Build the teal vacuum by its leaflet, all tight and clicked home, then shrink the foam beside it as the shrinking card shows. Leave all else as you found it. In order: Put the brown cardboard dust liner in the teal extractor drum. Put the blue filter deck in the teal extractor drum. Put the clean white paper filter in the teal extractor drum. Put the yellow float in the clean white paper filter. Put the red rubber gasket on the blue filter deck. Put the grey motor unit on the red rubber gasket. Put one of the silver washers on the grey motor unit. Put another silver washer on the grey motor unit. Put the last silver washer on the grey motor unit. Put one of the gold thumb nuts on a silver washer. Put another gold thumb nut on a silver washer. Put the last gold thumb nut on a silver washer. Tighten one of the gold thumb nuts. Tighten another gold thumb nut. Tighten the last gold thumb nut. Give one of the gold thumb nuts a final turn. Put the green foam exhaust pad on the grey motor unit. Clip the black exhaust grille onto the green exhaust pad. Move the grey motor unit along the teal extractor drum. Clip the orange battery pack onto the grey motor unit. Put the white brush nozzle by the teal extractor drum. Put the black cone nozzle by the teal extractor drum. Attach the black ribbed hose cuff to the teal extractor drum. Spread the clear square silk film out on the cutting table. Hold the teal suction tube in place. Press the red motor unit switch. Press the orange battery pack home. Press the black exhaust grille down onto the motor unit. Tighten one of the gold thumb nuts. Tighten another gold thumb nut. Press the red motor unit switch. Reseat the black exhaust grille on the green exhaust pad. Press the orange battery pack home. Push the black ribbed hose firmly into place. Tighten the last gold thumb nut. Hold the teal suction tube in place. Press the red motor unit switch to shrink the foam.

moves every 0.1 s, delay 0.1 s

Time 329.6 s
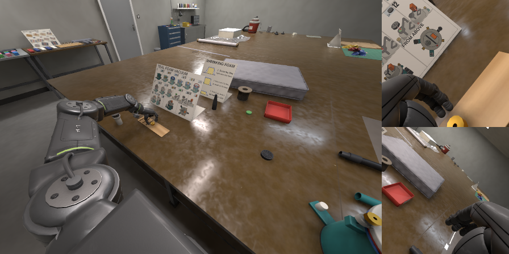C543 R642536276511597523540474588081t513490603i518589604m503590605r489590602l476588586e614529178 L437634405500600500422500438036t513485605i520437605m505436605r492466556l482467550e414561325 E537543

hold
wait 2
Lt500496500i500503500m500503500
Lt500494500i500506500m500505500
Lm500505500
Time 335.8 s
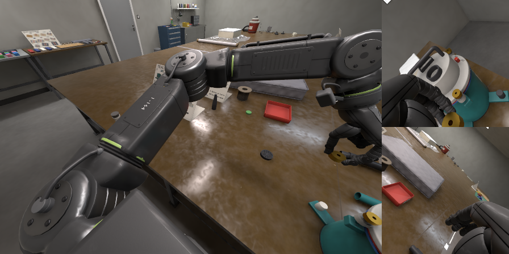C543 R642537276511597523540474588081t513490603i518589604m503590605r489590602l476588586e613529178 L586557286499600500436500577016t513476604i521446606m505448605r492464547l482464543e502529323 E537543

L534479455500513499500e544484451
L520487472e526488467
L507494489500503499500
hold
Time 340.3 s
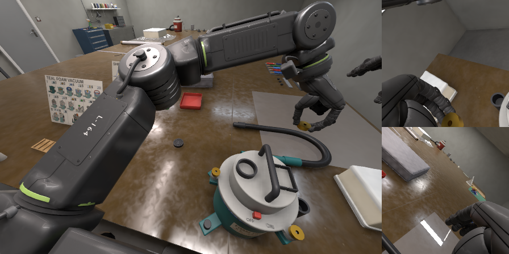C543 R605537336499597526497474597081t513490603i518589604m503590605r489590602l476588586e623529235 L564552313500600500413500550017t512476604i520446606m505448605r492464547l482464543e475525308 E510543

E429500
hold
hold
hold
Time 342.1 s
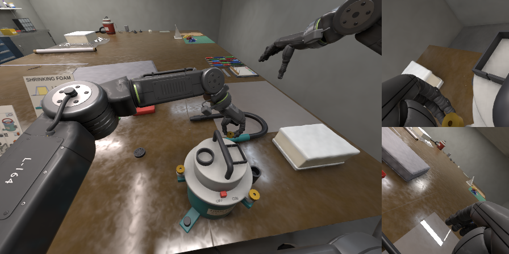C543 R567536363491597524467474591081t513490603i518589604m503590605r489590602l476588586e615529272 L535582328500600500402500521016t512476604i519446605m505448605r492464547l482464543e447538301 E492543

Lt503481494m500504499
hold
hold
hold
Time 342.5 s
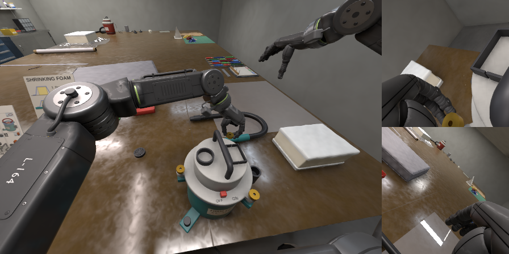C543 R567536363491597524467474591081t513490603i518589604m503590605r489590602l476588586e615529273 L535582328500600500402500521017t512476604i521446605m505448605r492464547l482464543e447538301 E492543

L498499499
hold
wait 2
L499503498
L499508498
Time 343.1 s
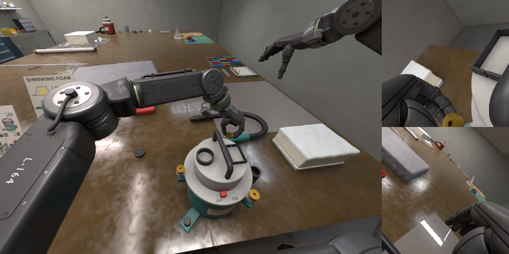C543 R567536363491597524467474591081t513490603i518589604m503590605r489590602l476588586e615529273 L534582328500600500402500521017t512476604i521446605m505448606r492464547l482464543e446538301 E492543

L499510498e500512502
L499508498e499514502
L499507498
L499506498
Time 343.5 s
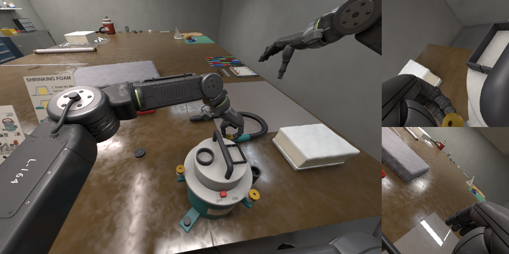C543 R567537363491597524467474591081t513490603i518589604m503590605r489590602l476588586e615529273 L534585328500600500402500521017t512476604i521446605m505448606r492464547l482464543e446541301 E492543

L499505498t505481494m500505497
Lt505480493i497514495m500506497
Lt506477492i497515495
Lt505474490i497516494m499507498
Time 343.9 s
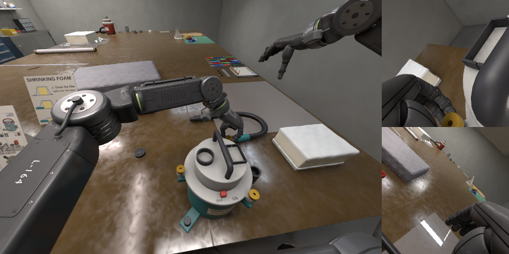C543 R567537363491597524467474591081t513490603i518589604m503590605r489590602l476588586e616529273 L534586328500600500402500521017t512477604i520446605m505449604r492464547l482464543e446543302 E492543

Lt504473490i497517494
L499502499i497517493
L499500499
L499495499
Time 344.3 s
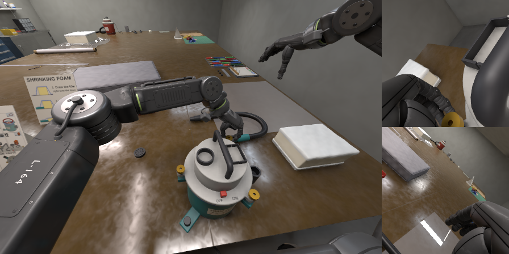C543 R567537363491597524467474591081t513490603i518589604m503590605r489590602l476588586e616529273 L534586328500600500402500521016t513476605i519446605m504449604r492464547l482464543e446543302 E492543

L499491499
L499487498t503477491i499516494m501505498
L498488498t502481494i499514496m501503499
Li498514495
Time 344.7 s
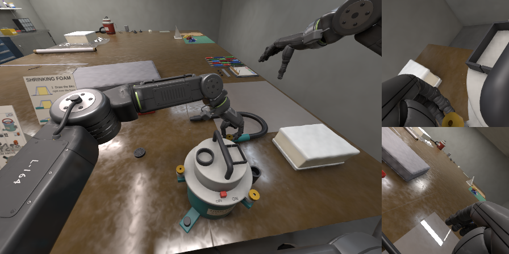C543 R567537363491597524467474591081t513490603i518589604m503590605r489590602l476588586e615529272 L534584328500600500402500521016t513476605i520446605m505449605r492464547l482464543e446542301 E492543

Lm500504498
Lt503482494m500505498
hold
hold
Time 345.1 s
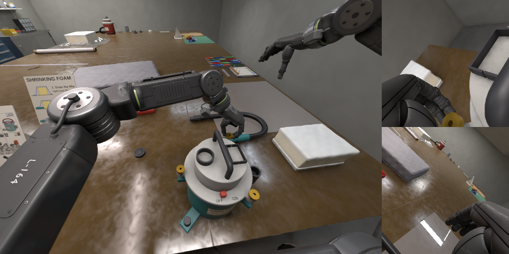C543 R567537363491597524467474591081t513490603i518589604m503590605r489590602l476588586e616529273 L534582328500600500402500521017t512476605i520446605m505448605r492464547l482464543e446541301 E492543

L500503499
L501507499
L501509499
L500508499
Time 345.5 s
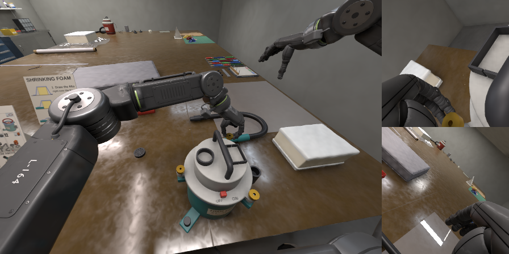C543 R567537363491597524467474591081t513490603i518589604m503590605r489590602l476588586e616529273 L535584328500600500402500521017t512476605i520446605m506448605r492464547l482464543e446542302 E492543

L499507499
L498506499
L498504499
hold
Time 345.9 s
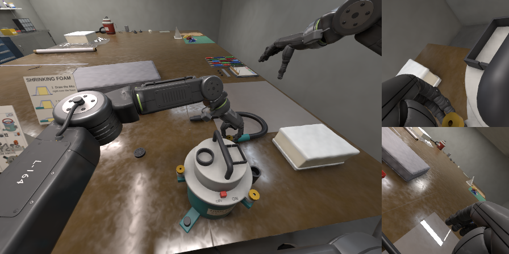C543 R567537363491597524467474591081t513490603i518589604m503590605r489590602l476588586e615529273 L535586328500600500402500521017t512476605i520446605m505448605r492464547l482464543e446543302 E492543

hold
hold
L499502498t502486496i499510497m500504499
L499503498t501495499i500504499m500501500
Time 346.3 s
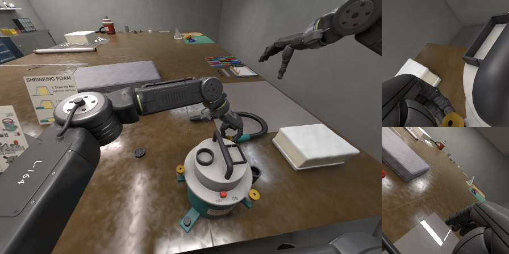C543 R567537363491597524467474591081t513490603i518589604m503590605r489590602l476588586e615529273 L535587328500600500402500521017t512476605i520446605m506448605r492464547l482464543e446544302 E492543

L499503498t500501500i500499500m500499500
Lt500501500i499499500m500499500
Lt500502500i499498500m500498500
L499498498t501502500i500498500m500498500
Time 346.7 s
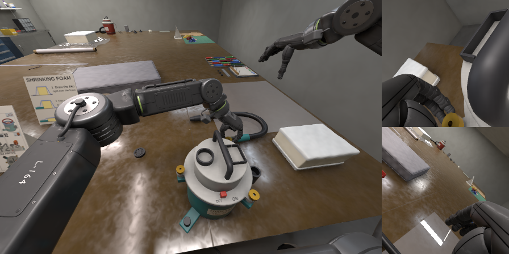C543 R567537363491597524467474591081t513490603i518589604m503590605r489590602l476588586e615529272 L535588328500600500402500521021t512478605i520444606m505446606r492464547l482464543e446544302 E492543

L499494498t501505500i500495500m500493500r500501501l500501501
L499488499t501507500i500493500m500489499r500500503l500500502
L499479499501500500500t500505500i500495500m500492500r500502505l500501503e503487498
L499474499m500496500r500501503l501502505
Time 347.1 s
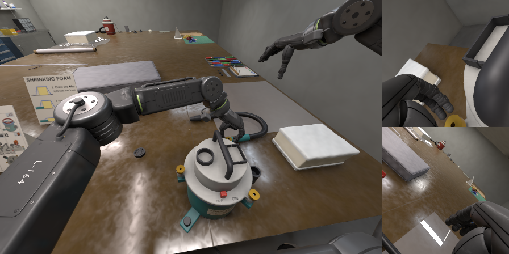C543 R567537363491597524467474591081t513490603i518589604m503590605r489590602l476588586e616529273 L535586328500600500402500521033t513484605i520438606m505438605r492464549l481465544e446544302 E492543

L499478498r500502503
Lm500501500r500501503l500500502
Ll500500501
Ll500500501
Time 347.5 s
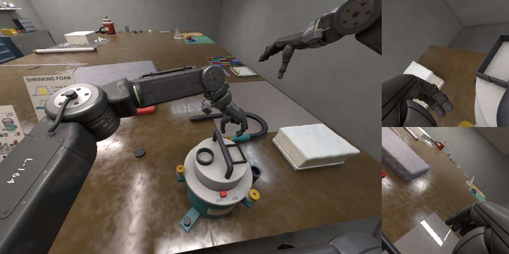C543 R567536363491597524467474591081t513490603i518589604m503590605r489590602l476588586e615529273 L535579328500600501402500521036t513485605i520437606m505436606r492467554l482467548e446539301 E492543

Lr500500501
Lr500500501
Ll500500501
Ri501500500r500493501l500499501
Rm501500500r500468497l501483506
Ri502500500m502500500r501447476l505456499
Rr502454458l506447476
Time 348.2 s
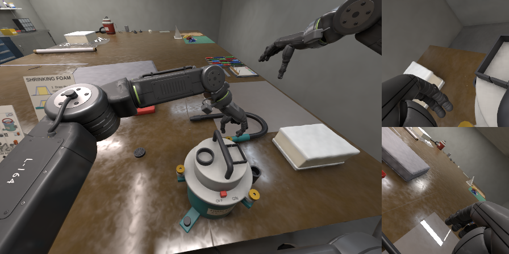C543 R567536363491597524467474591081t513490603i518589604m504590605r489579603l477584588e615529273 L535579328500600500402500521036t513485605i520437606m505437606r492467555l482467550e447539301 E492543

Rr501476461l504464460
Rr500496477l501488466
Rr500500494l500501485
Rr501500498l501500497
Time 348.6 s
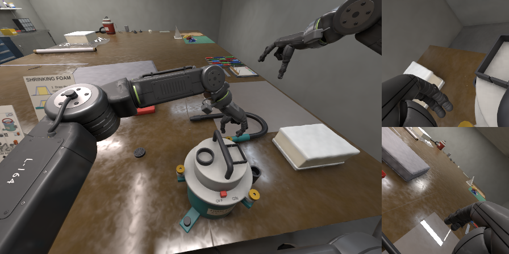C543 R567536363491597524467474591081t513489603i520589604m505590605r491534560l482532555e615529273 L535579328500600500402500521036t513485605i520437606m505437606r492467555l482467550e447539301 E492543

R490506499498504500500t500505501i500492501m500494500r501500497l501500498 L487496500501496500500
R473518500495512500500t500511501i500486501m500489500 L465490501501488499500
R457529500491518499500t500511501i500486501m500488500 L444485503502481497500e438482489
R448534501490522499500t500513500i500489500m500488500 L430483503502477496500
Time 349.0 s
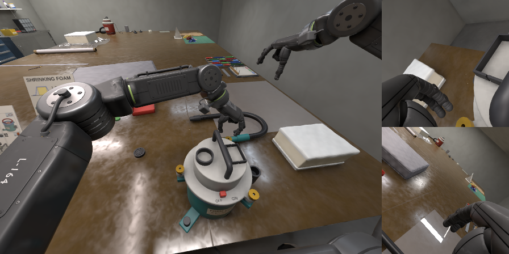C543 R564539363492597522471476593076t513494604i520581606m505584605r492534557l482533551e614528274 L530578329500600501401500516036t513485605i520437606m505437606r492467555l482467550e441538301 E492543

R446536501490523499500t500512500i500489500m500488500 L425484503502475496500
R448538501490523499500t500512500i500489500m500488500e459474533 L425485503502474496500
R450538501489523499500t500513500i500489500m500488500e452475535 L426486503502474497500
R450538501489523499500t500510500i500495500m500495500 L427486503502474497500e439488459
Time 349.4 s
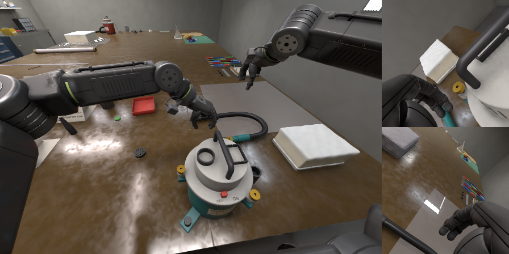C543 R545553364498600509500491600043t513511605i520565606m505567605r492534556l482533550e601517286 L504573331505600506402505483036t513485605i520437606m505437606r492467555l482467550e411531290 E492543

R458530500492519499500t500503500i500496500m500495500 L426486503502474497500e444491456
R473518499495512500500t500503500m500497500 L425486504503474497500e449495454
Rt500505499i500495499m500496499r500500499 L425486504503474497500e454499452
Rt500501500i500500499m500498500 L426486503502474497500e459503452
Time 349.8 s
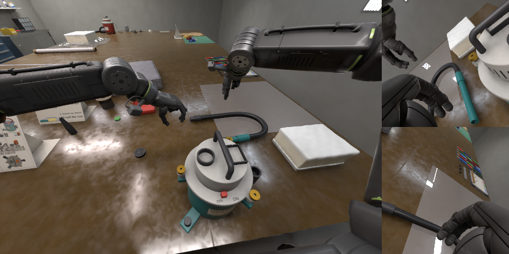C543 R533563364500600500520500598031t513517605i520560606m505561605r492534556l482533550e590514293 L482569332506599510410510458036t513485605i520437606m505437606r492467555l482467550e397529278 E492543

Rt500501500i500501500 L427486503502474497500e464506453
Rt500499500 L427486504502474497500e469508455
L426487505502474497500e473510457
L425486505503474497500e477511458
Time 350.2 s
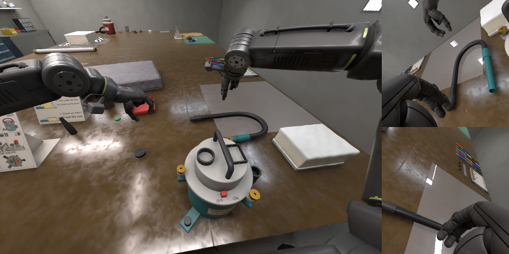C543 R533563364499600500521500598027t513520604i520559605m505559605r492534555l482533550e589514294 L457564334507599515427515433036t513485605i520437606m505437606r492467555l482467550e383530261 E492543

L425487504503473497500
L426486504503473497500
L427486504502473497500
L427486504502473498500
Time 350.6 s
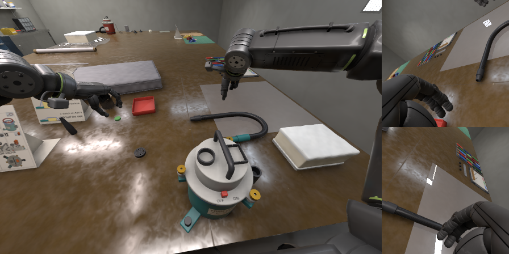C543 R533563364500600500521500598027t513519604i520560605m505559605r492534555l482533550e589514294 L432560336507598520452521415036t513485605i520437606m505437606r492467555l482467550e375535247 E492543

L426486505502474498500
L426486505503474498500
L439488503502478498500e497503487
L463492501
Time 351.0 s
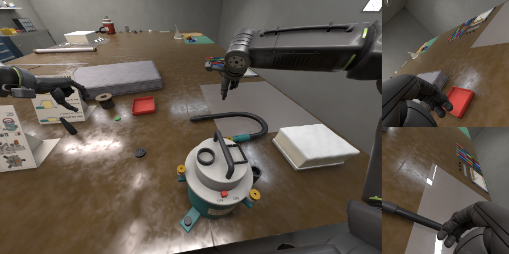C543 R533563364500600500521500598028t513519604i520560605m505559605r492534555l482533550e589514294 L407555338504597524481524405036t513485605i520437606m505437606r492467555l482467550e372539239 E492543

L484496500501493500500
hold
hold
hold
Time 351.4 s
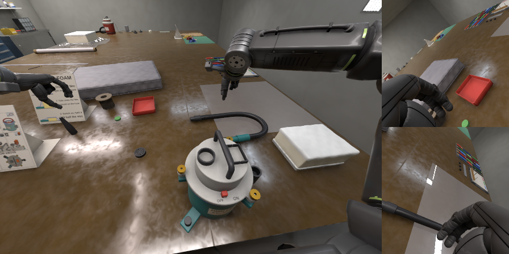C543 R533563364500600500521500598028t513519604i520560605m505559605r492534555l482533550e589514294 L397554339502597526493526404036t513485605i520437606m505437606r492467555l482467550e372539237 E492543

hold
hold
L502499499
L503499499
hold
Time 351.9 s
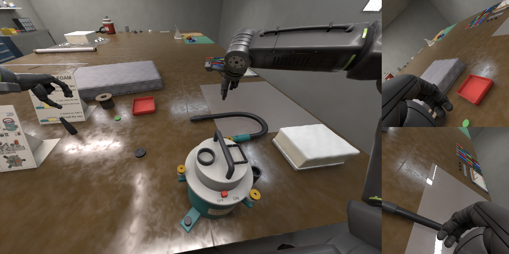C543 R533563364500600500521500598028t513519604i520560605m505559605r492534555l482533550e589514294 L397554339501597526493526404036t513485605i520437606m505437606r492467555l482467550e372539237 E492543

hold
hold
hold
B495503496
B486508489
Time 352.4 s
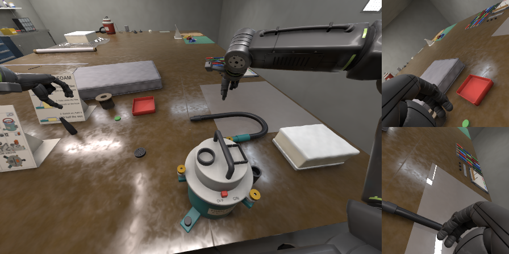C543 R533563364500600499521501598028t513519604i520560605m505559605r492534555l482533550e589514294 L397554339501597526493526404036t513485605i520437606m505437606r492467555l482467550e372539236 E492543

B476514482
B466519476
B458524470
B453528465
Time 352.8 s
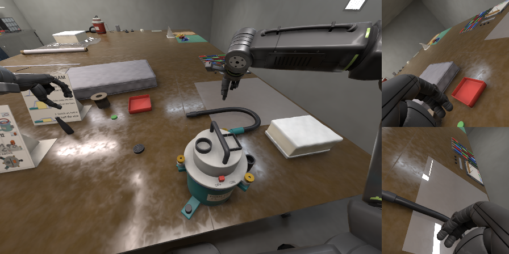C543 R533563363499600500521500598028t513519604i520560605m505559605r492534555l482533550e589514296 L397553338501597526493526404036t513485605i520437606m505437606r492467555l482467550e372539236 E492543

B449531461
B446533459
B444534459
B445533460
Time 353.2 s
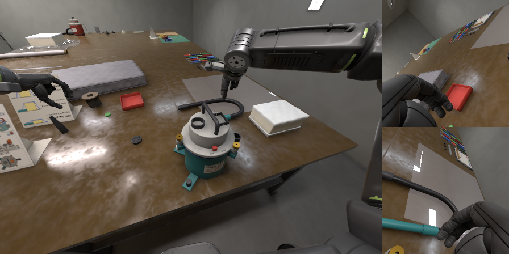C543 R533563364500600500521500598028t513519604i520560605m505559605r492534555l482533550e589514299 L397553339501597526493526404036t513485605i520437606m505437606r492467555l482467550e373539238 E492543

B448531462
B453528465
B460524469
B467520475
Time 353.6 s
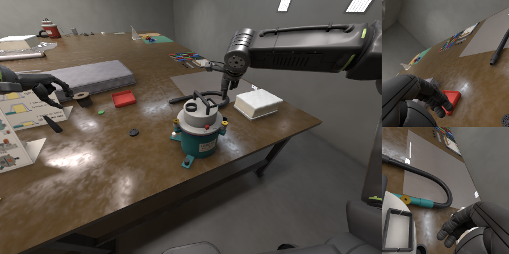C543 R533563365500600500521500598028t513519604i520560605m505559605r492534555l482533550e589514299 L397553340501596526493526404036t513485605i520437606m505437606r492467555l482467550e373539239 E492543

B476514482
B486508490
hold
R502501502500500500500
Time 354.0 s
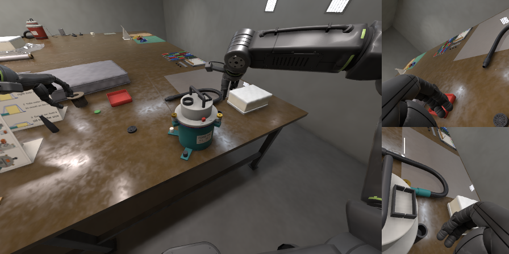C543 R533563365500600500521500598028t513519604i520560605m505559605r492534555l482533550e589514296 L398554340502596526493526404036t513485605i520437606m505437606r492467555l482467550e373539239 E492543

hold
hold
hold
hold
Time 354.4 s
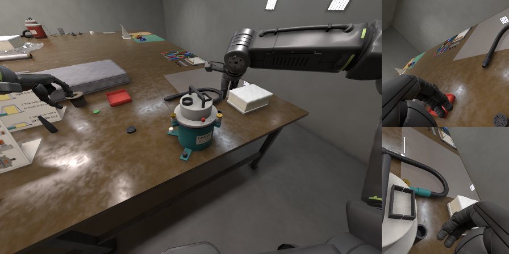C543 R532563364500600500521500598028t513519604i520560605m505559605r492534555l482533550e589514294 L397554339501597526493526404036t513485605i520437606m505437606r492467555l482467550e372539236 E492543

hold
hold
R501518501
R501535500 L501499499
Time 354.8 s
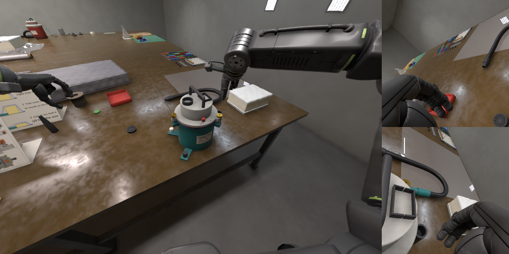C543 R532563364500600500521500598028t513519604i520560605m505559605r492534555l482533550e589514294 L397554339501597526493526404036t513485605i520437606m505437606r492467555l482467550e372539237 E492543

R502547499500501500500
R502547499e499516511
R502533499e498510508
R501517499
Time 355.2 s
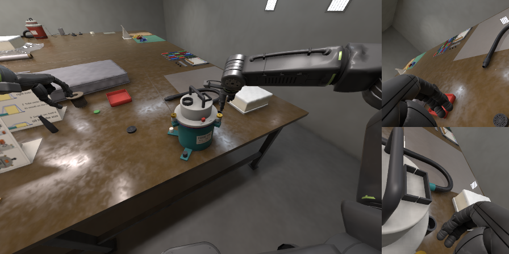C543 R533580365500600500522500598028t513519604i520560605m505559605r492534555l482533550e589519298 L397554339501597526493526404036t513485605i520437606m505437606r492467555l482467550e372539237 E492543

hold
hold
hold
hold
R500507498
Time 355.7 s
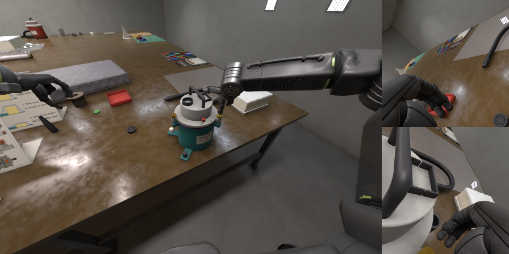C543 R533581364500600500522500598028t513519604i520560605m505559605r492534555l482533550e589520298 L397554339501597526493526404036t513485605i520437606m505437606r492467555l482467550e372539237 E492543

R499515497
R499517497
R500514498
R501511498
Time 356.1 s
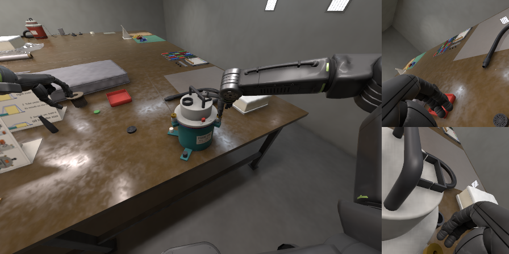C543 R532586364500600500522500598028t513519604i520560605m505559605r492534555l482533550e589521299 L397554339501597526493526404036t513485605i520437606m505437606r492467555l482467550e372539237 E492543

R501510498
hold
hold
hold
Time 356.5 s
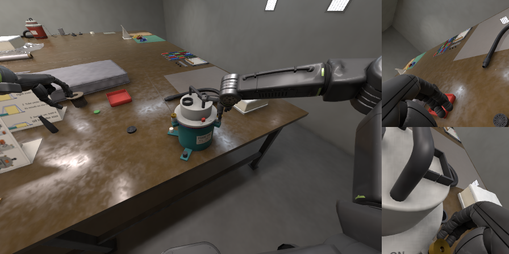C543 R532589364500600500522500598028t513519604i520560605m505559605r492534555l482533550e589523300 L397554339501597526493526404036t513485605i520437606m505437606r492467555l482467550e372539237 E492543

R501500499
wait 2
R495500503
R489500506
R486500504
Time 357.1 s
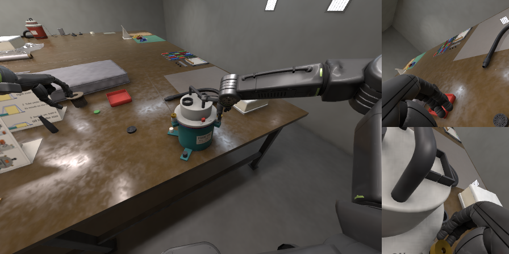C543 R531589365500600500522500598028t513519604i520560605m505559605r492534555l482533550e587523301 L397554339501597526493526404036t513485605i520437606m505437606r492467555l482467550e372539237 E492543

R486499499
R493499491e495496500
R501499486e502496496
R510500486e510498493
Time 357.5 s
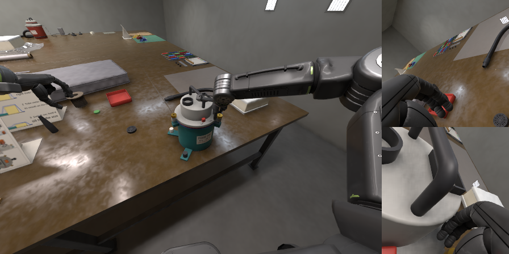C543 R527589364500600500522500598028t513519604i520560605m505559605r492534555l482533550e585522302 L397554339501597526493526404036t513485605i520437606m505437606r492467555l482467550e372539237 E492543

R517499490e514500492
R523500492500500500500
R525500493m498492498
R523500497m498489497
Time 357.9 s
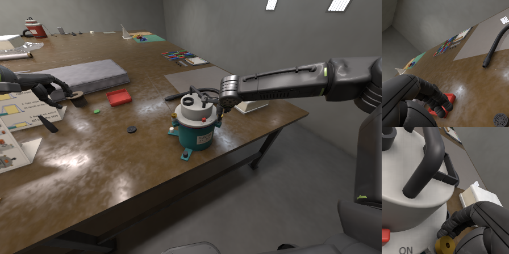C543 R532589361500600500521500598033t513519604i521564606m506566607r492534555l482533550e590522299 L398554339502597526493526404036t513485605i520437606m505437606r492467555l482467550e373539236 E492543

R518500503i498493499m499492498e510509498
R509500510i498491499m500499500e503512504
R501500515m501502501e496511508
R492500513i500499500
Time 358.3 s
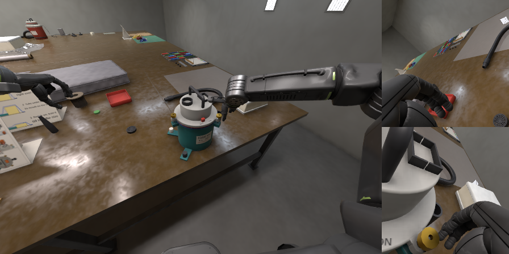C543 R537589363500600500521500598026t513519604i519558605m505557605r492534555l482533550e593525298 L397553339501596526493526404036t513485605i520437606m505437606r492467555l482467550e372539237 E492543

R485500509i501501500
R480499505i501502500m500501500
R479499503
R480499498
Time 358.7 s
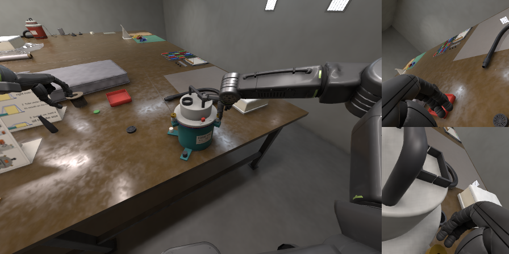C543 R532589366500600500521500598031t509515604i520559605m505559605r492534555l482533550e589526301 L397553339501597526493526404036t513485605i520437606m505437606r492467555l482467550e372539237 E492543

R484499493t505505500
R492499487t501502500
R502499483
R512499485
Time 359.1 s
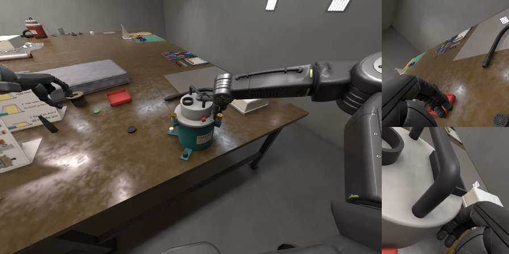C543 R527589364500600500521500598027t513520604i520560605m505560605r492534555l482533550e586525302 L397554339502597526493526404036t513485605i520437606m505437606r492467555l482467550e373539237 E492543

R518500489e514499491
R523501492m499495499
R524500493m498491498
R523500498m498489498
